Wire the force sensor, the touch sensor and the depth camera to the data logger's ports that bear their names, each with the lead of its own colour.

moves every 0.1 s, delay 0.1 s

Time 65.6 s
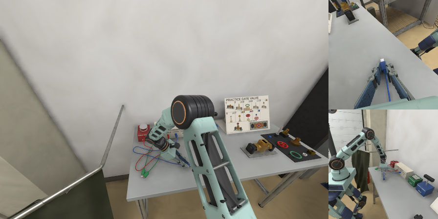C531 R535655355569571491486500401016e522537317

hold
R502497501
R505492503500498500500
R509484505500496501500
R514478508500495500500
R522473513500491500500
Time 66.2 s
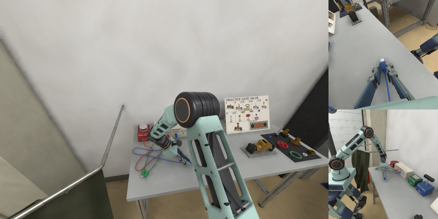C531 R538650357569572494491500400016e523534315

R529472518500486500500
R534481520500481500500
R535493522500476500500
R536498523500474499500e521485485
R534500522500474500500
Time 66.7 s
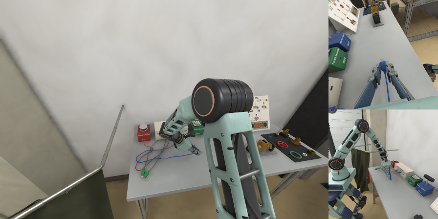C531 R555640368567572517525500403016e533523306

R532501521501474501500
R532500521501474500500
R532500520500474500500
R531501521500474501500
R530500520501474501500
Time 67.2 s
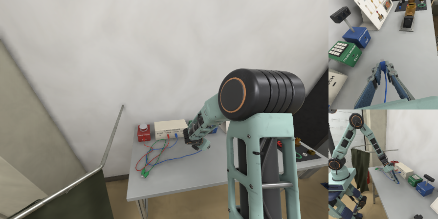C531 R573640380552572547567500426016e543517299

R531500520501474501500
R529501519500475501500
R528501518500475501500
R526500516501479500500
R522501514501483501500
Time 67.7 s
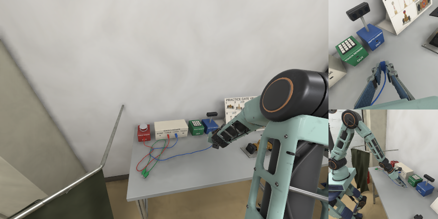C531 R590641390525572564593500464016e563518295

R519501514501485501500
R521499515501483500500
R527499520501479501500
R526502524501479501500
R516507526502482501500
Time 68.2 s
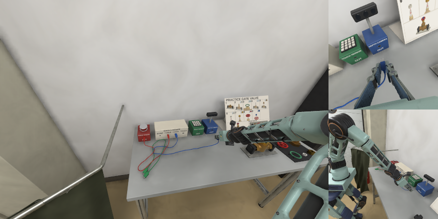C531 R602641398502573568600500498016e593528287

R504511523502487501500
R500510517501493500500
R499506510501497500500e501508509
R499502504e499502505
Re500501501
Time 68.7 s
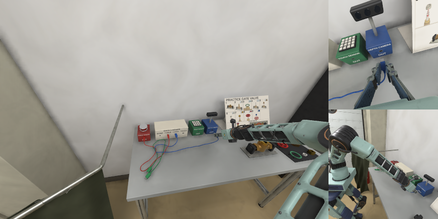C531 R604646407489572569599501515016e604541290

hold
R500500500500499500500
hold
R500500500
hold
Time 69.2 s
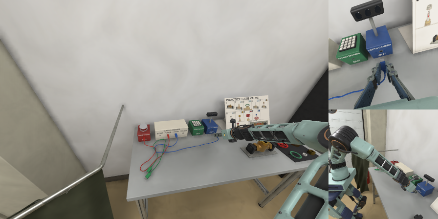C531 R604646407488572569599501516016e604541290

hold
R500499504
R500499509500500499500
R499500514
R499499518500501499500e487500518
R498500516e486499518
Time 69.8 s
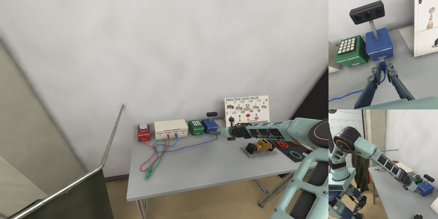C531 R604645412489572569599500516016e602541294

R498500513500500499500
R499499509
R499500507
hold
hold
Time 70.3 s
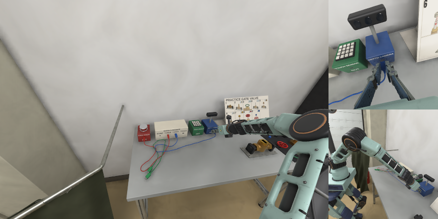C531 R603645417490572568599499516016e597542300

R500500502
hold
hold
R500500505
R499500509e494502507
R499500511e492502509
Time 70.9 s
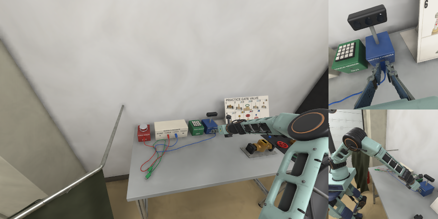C531 R603645418490572568599499516016e597542301

R498500513
R499500511
R499500509
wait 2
R499500507
R500500504
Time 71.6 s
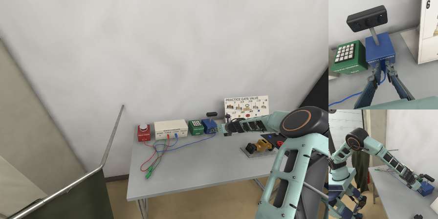C531 R603645420489573568599499516016e594542304

R500500502e501499499
R501500500e500498499
R500500499
hold
hold
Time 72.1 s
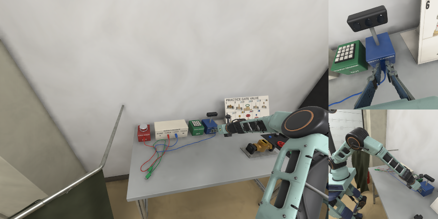C531 R603646419490572568599499516016e594541303

R500499500500500500518
R500499501
hold
hold
hold
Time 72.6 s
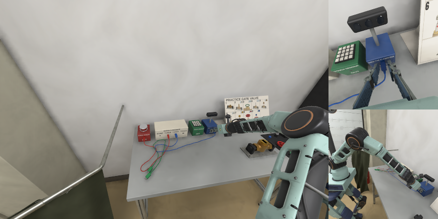C531 R603645419490572569599499516030e594541303

R501497497
R501493493
R502486486
R499481479500502500500
R489480474499510501500
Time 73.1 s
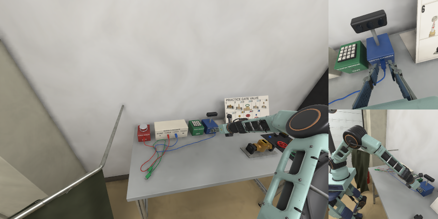C531 R603642416490572569599499516034e594538299

R476484471499519501500
R466491473498525500500
R463498475498529501500
R462500477498530501500e446479508
R463500476498531501500e445484511
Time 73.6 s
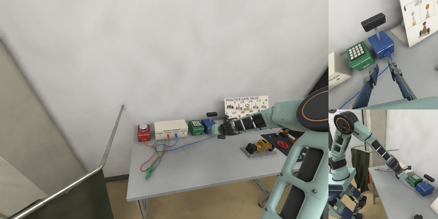C531 R590635402514573567598501479034e580522291

R461498476498531500500e454491511
R462499476497531501500e466498513
R462500477497531501500
R461500478497530502500
R461499480498530502500
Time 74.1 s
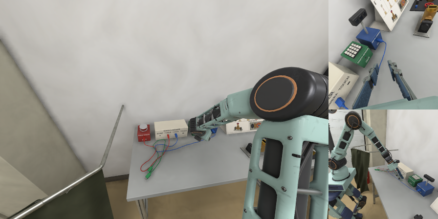C531 R570634389546575547570501429034e558518297

R461499480498531502500
R461500481498531503500
R462500482498530503500
R463500483499530503500
R462500484499531503500
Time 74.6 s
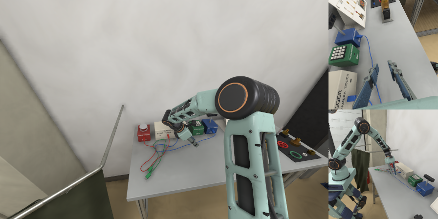C531 R549633378560579514521501402034e546525309

R464501485499531502500e485523522
R464502486499531502500e486524521
R466503487500530501500e486522518
R467503487500530501500
R468505488500530501500
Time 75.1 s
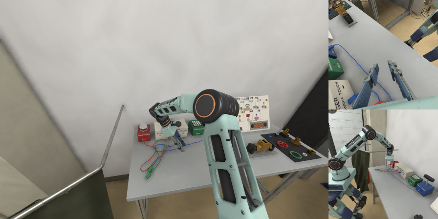C531 R529633369554582479463501407034e537537319

R468505489500530501500
R469505489499530500500
R472506490499530500500
R473506491499530500500
R475506491499529500500
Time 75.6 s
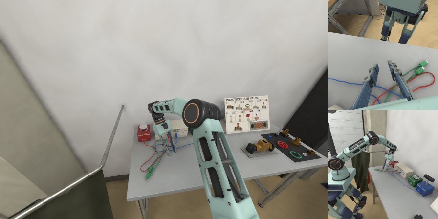C531 R512636362533582453418500442034e532547326

R477507491499530500500
R480506492499530500500
R482506493498530501500
R484506494497530501500e519498500
R485506494497529501500e520495498
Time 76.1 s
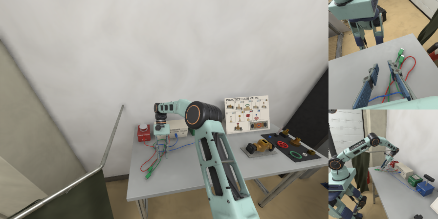C531 R500639358506580441400500490034e535549328

R486506494498528500500e519491495
R489506495498525500500e516490494
R491505497498519501500e512492495
R494503498499513501500
R497502498500508500500
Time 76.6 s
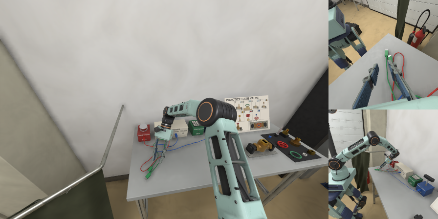C531 R492643355473577443410500543034e544545326

R499501499500504500500
hold
R500500501
hold
hold
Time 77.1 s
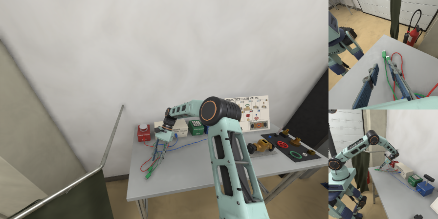C531 R492643354468577444413500550034e545544325

R497502496500501500500
R494504492500502500494
R489507485499504501500
R484510478499507501493
R482513475499508501500
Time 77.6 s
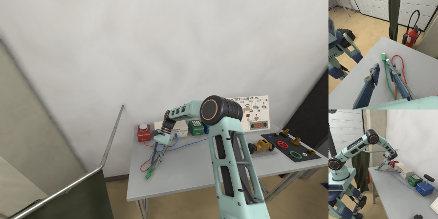C531 R488646349465576445416500554026e545542324

R483514476499507501500
R488515483499504501500
R493515491
R496512496
R498509497
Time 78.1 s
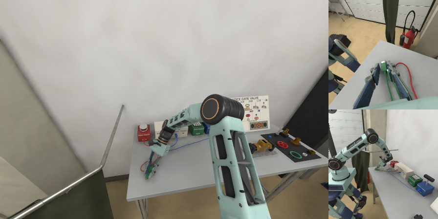C531 R481653341460575448420499561025e545541323

R499505499500501500500
hold
hold
R502500502
R503500503
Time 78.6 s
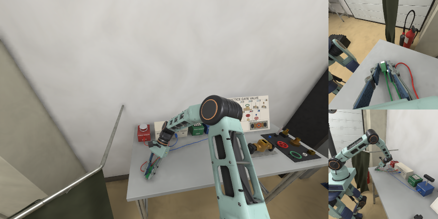C531 R481655340459575447421500561025e545542324

R502500503
hold
hold
R500500500500501500475
hold
